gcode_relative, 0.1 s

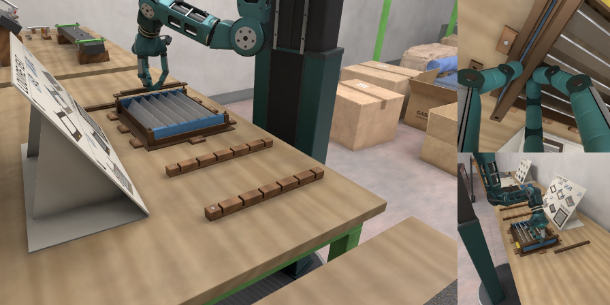R 176 -310 72, 2 2 -100, 26 96 3, 10, tips 0 -24 153, 7 4 152, -7 4 152. Base. Camera 794 558 399, -66 -59 -47, -67 74 1

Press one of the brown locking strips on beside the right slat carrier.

G91 G1 X0.1 Y0.4 Z-1.7 A0.0 B0.0 C0.0 S0.6
